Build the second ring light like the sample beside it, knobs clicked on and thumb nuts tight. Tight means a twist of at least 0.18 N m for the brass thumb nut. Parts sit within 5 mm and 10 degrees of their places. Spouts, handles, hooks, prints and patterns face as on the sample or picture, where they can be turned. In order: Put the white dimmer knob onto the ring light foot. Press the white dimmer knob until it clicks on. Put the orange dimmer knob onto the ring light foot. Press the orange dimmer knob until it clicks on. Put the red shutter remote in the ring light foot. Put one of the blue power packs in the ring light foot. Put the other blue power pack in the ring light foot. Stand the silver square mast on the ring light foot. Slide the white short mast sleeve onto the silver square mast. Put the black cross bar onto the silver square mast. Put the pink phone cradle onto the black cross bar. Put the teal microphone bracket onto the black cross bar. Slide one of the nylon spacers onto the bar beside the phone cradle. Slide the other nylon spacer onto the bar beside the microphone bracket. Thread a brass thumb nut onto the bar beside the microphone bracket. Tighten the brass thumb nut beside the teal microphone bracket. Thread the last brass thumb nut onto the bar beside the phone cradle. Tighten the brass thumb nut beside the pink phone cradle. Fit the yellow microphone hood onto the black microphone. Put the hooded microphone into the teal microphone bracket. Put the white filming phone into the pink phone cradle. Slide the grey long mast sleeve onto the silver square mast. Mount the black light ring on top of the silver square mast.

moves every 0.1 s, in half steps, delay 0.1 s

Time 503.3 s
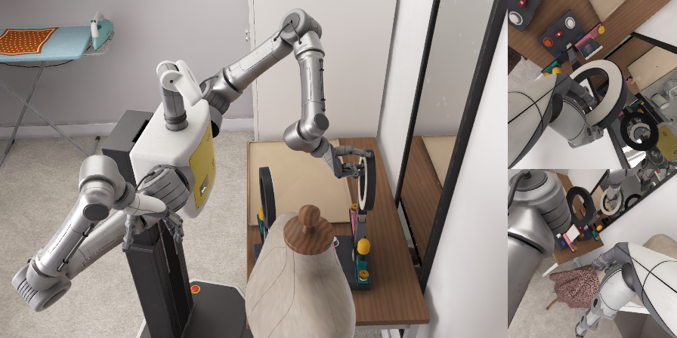C541 R428737460492597479588517545104t509490633i525612635m507613635r489613631e365749440 L575757551600500495500400502025t515472634i527431635m508430634r489454560e527682619

Lt501454479
Lt501455479m498519491
Lt501455479
Lt501455479
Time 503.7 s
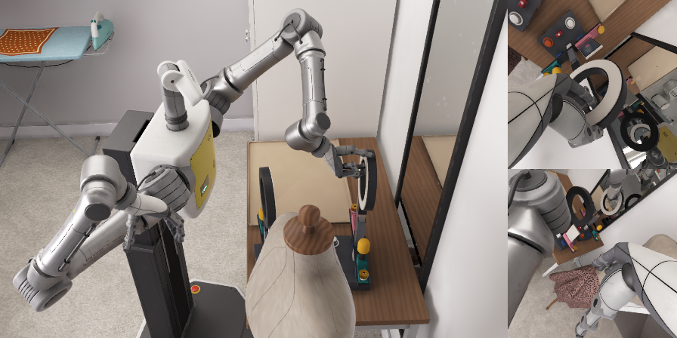C541 R429737460492597479588517545104t509490633i525612635m507613635r489613631e365749440 L575757551600501495501400501025t515472634i527430635m507430635r489454560e527682619

L499496504t501455479
L499492504t501455480
L497488501t501455480m499520491
L497488497499502497500t501456480i496520493
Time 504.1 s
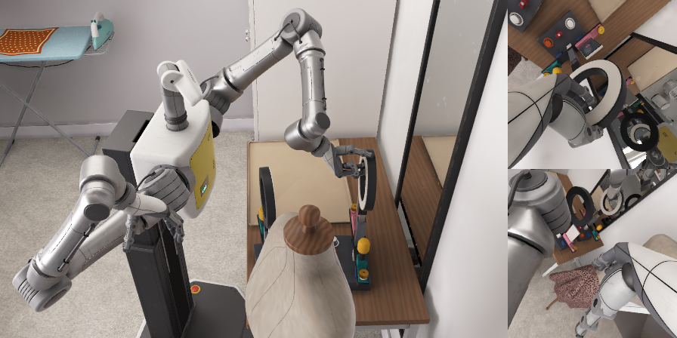C541 R429737460492597479588517545104t509490633i525612635m507613635r489613631e365749440 L575756551600501495501400501025t515471634i527430635m507429635r489454560e527682619

L498492495499502496500t501456480
Lt501456480
Lt501456480
Lt501456480
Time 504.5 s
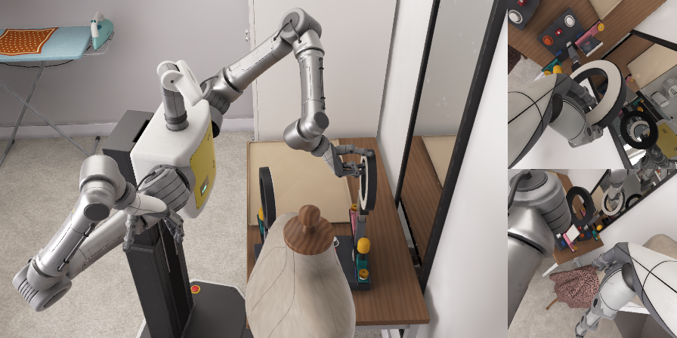C541 R429737460492597479588517545104t509490633i525612635m507613635r489613631e365749440 L575755550600499494499400502025t515471634i526429635m508429635r489454560e526682618

Lt501456480
Lt501456480
L498502506t501456480
L500504506501502503500t501456480
L500508506t501456480
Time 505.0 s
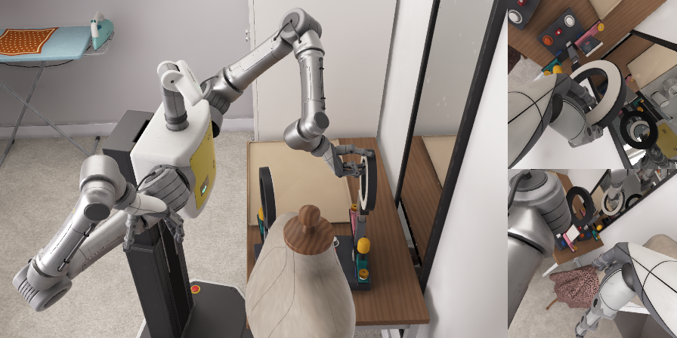C541 R429737460492597479588517545104t509490633i525612635m507613635r489613631e365749440 L575756550600499494499400501025t515471634i526429635m508429635r489454560e527682619

L499508504t501456480
L497510503t501456480
L497510503t501456480
L497510503t501456480m498521490
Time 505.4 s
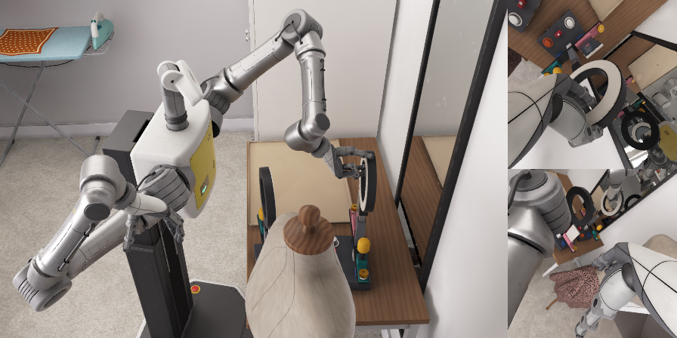C541 R429737460492597479588517545104t509490633i525612635m507613635r489613631e365749440 L575758550600500493500400501025t515471634i526429635m508429635r489454560e528683619

L499510502t501456480
L499510502t501456480
L497510503t501456480
L497510503t501456480
